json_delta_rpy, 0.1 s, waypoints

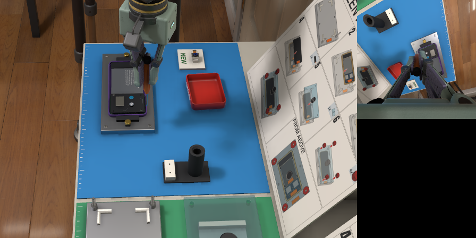R 754 68 129, 1 0 -100, -33 -94 -1, 9. Camera 1552 73 851, -69 5 -72, 2 100 5

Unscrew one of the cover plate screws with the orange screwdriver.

{"arm": {"position": {"x": -10.2, "y": -7.8, "z": -12.0}, "rotation": {"roll": -0.1, "pitch": 0.1, "yaw": -0.5}, "grip": 0.00}}
